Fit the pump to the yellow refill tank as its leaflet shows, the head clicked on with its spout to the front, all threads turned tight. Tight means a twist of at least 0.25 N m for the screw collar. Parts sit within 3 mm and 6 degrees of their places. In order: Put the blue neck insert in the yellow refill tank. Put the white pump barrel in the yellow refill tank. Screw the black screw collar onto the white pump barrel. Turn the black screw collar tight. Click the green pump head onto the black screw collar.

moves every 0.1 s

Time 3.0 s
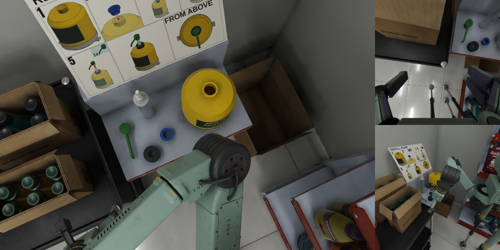C579 R448704226493595530584490553120e521664264

hold
B500503500
B499511500
B498520500
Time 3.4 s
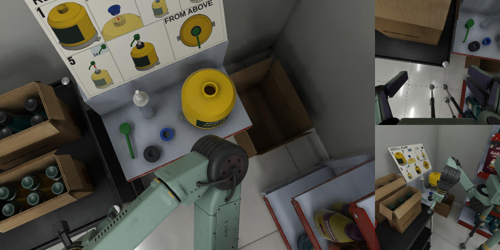C579 R446704225492595530584490553120e519664263

B497528500
B497531500
B497530500
B498525500
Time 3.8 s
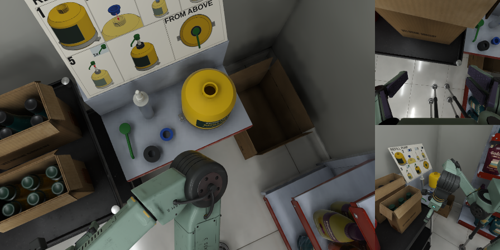C579 R436704217493595530584490553120e509664255

B499516500
hold
hold
R502500502 B500500500
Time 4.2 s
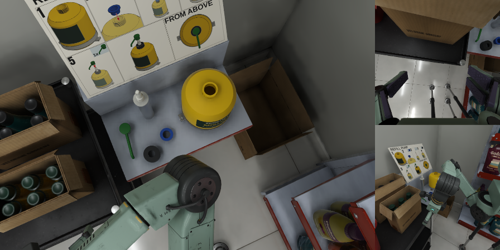C579 R433704215493595530584490553120e505664252

R507500507502501500500
R513500514504503500500
R523499525505505501500
R531499533507507501500e549497491
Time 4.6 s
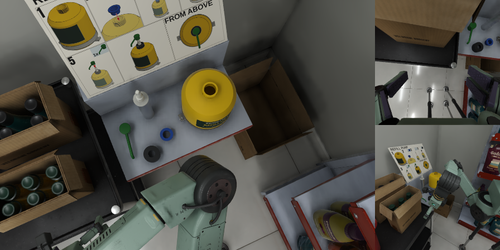C579 R438704221493593535586488549120e513665252

R535499537508508501500e555497486
R536499538509508501500e551505487
R535500539509508501500e552501480
R536499539509508501500e551502477
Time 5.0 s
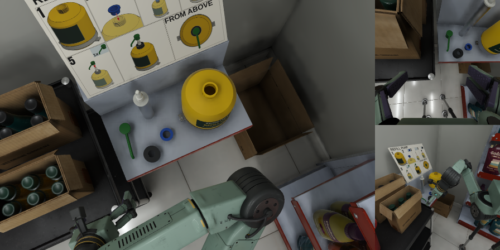C579 R456704240497587549592484535120e537665245

R537499538509508501500e548502473
R535501539509508501494e544501470
R534505541510508501500
R531509539510508501482
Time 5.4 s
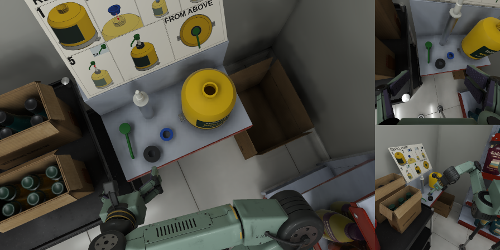C579 R469705255501581559596482523115e557668234

R528516539510509501500
R524523539510509501474
R517531536510508501500
R512537534510508501466
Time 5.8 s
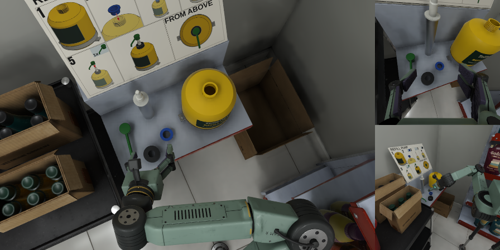C579 R480715272508572569598481508091e565675229

R507538531510508501500
R505536527509507501474
R503529520507505501500
R502521514504503501500
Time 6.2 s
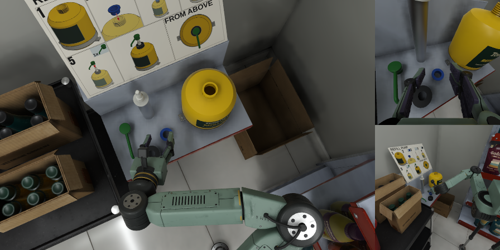C579 R483730284516562577598482494056e564680233

R500510507502501501500
R499504502
hold
hold
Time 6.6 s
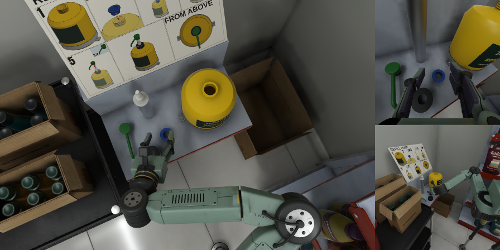C579 R483732285516562577598483494056e563682234

R503508505
R506516510
R507521512
R506521510
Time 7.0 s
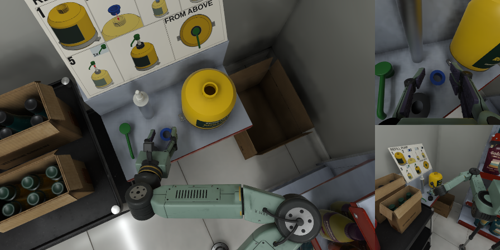C579 R486739289516562577598483494056e565685234

R504519507
R502514503
R501508500
hold
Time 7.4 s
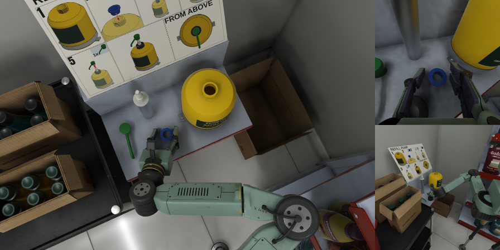C579 R487744291516562577598483494056e565688234

R500500500
hold
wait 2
R500500500500501500474
hold
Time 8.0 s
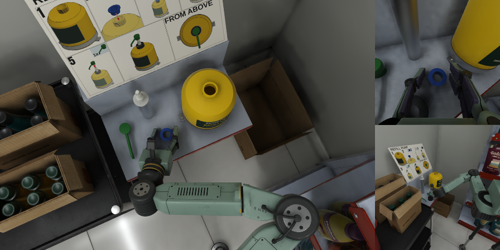C579 R487744291516562577598483493052e565688234

R500500500500500500500
hold
hold
hold
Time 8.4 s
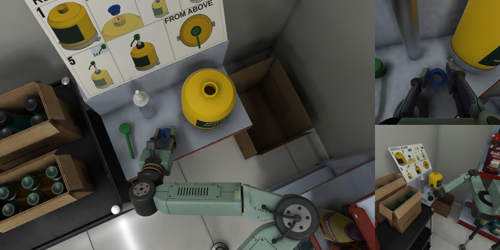C579 R487744291516562577598483493038e565688234

hold
hold
R500495500500500500490
R500486500
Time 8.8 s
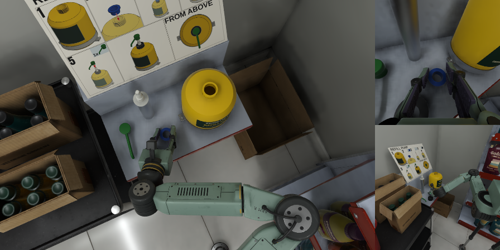C579 R487743291516562577598483493038e565688234

R502474500
R504464501
R509458502500501500500
R515455504
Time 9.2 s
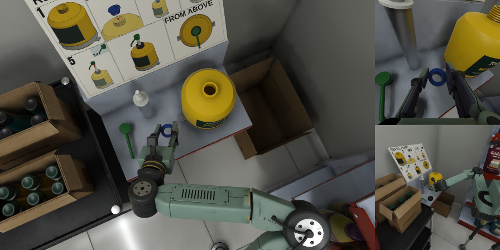C579 R490726291517562577598483493038e567681229

R519453505500501500500
R520454505500502500500e511482477
R523453505e511483475
R526455506
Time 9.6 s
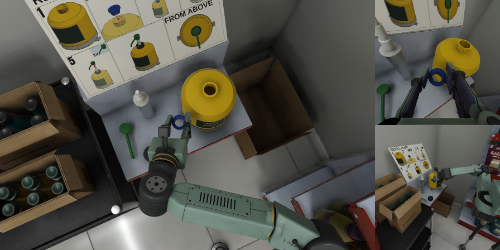C579 R499705293518562576598483491038e573674219

R530462507501501500500
R535471508500502500500
R533480507500502500500
R527487506
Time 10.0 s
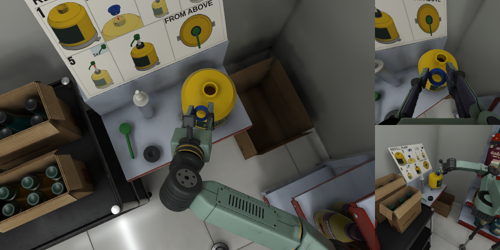C579 R513694296519562576598483489038e579674208

R517494504
R507498501
hold
hold
hold
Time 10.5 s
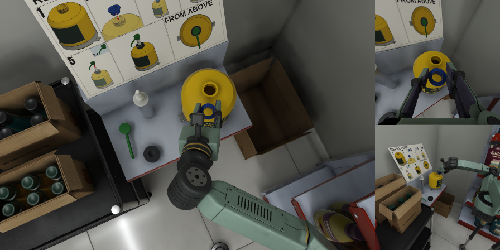C579 R516693297519562576598483489038e581675206

R500500508500500498500
R501500517500500495500
R502501524499500493500
R502501529499500492500
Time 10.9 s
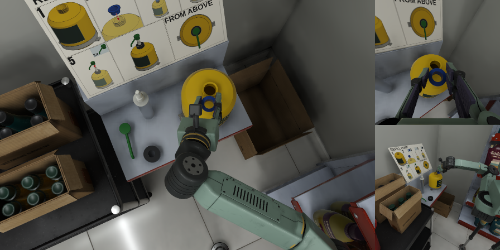C579 R517693302522561576597478489038e578672210

R502501529500500492500
R501502526500500492500e489501520
R500505516500500493500e492508518
R499509507500500494500e496509512
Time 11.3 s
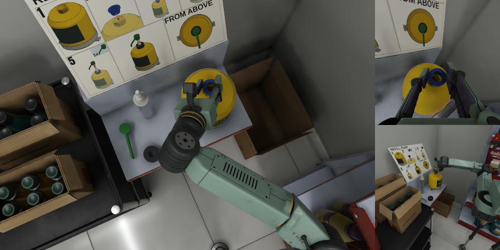C579 R517694314530559575593466489038e573672218

R500507501e499506505
R499505500500500499500
R500504500
R500504500
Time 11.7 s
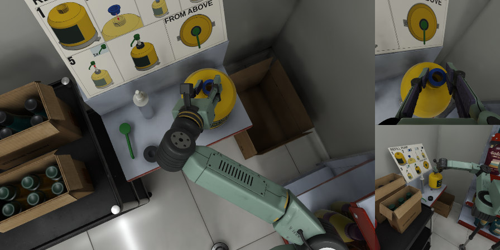C579 R517697315532558575592463489038e572674220

R499503500
hold
R499501500500500504500
R501502500501500508500
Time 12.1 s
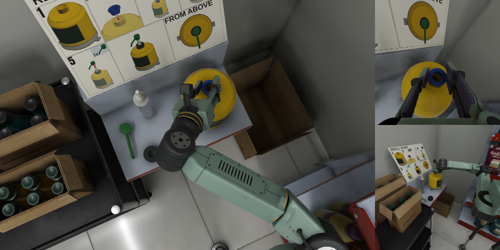C579 R517698314531559575593465489038e573675220

R502502500501500510500
R502501500501500510500
R502501500501500509500
R502501499501500507500
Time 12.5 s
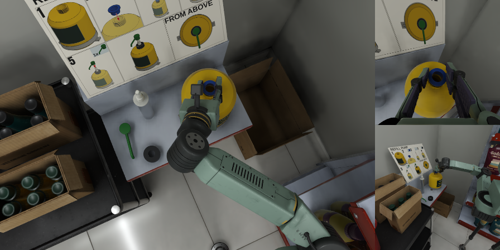C579 R518698314522561576597479488038e576681217

R502501500501500504500
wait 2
R500500500
hold
R500502500
